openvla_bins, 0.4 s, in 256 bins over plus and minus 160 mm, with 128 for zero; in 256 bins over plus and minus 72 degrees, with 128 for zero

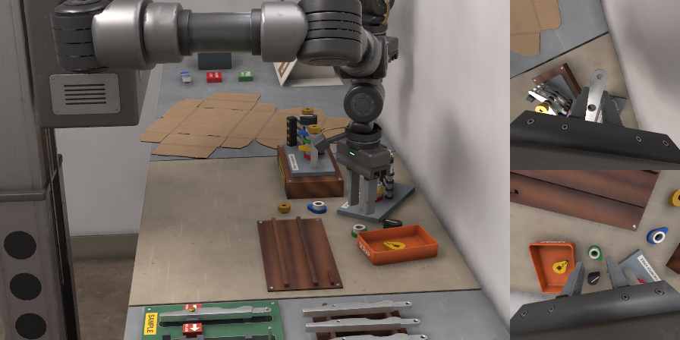R 203 64 1626, 2 93 37, -49 -32 81, 40. L 258 -181 1912, 2 93 37, 84 18 -50, 23. Base. Camera 730, -2 -93 -37

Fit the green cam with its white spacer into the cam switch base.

128 147 135 128 127 128 92 128 128 128 128 128 128 30 128 128 128
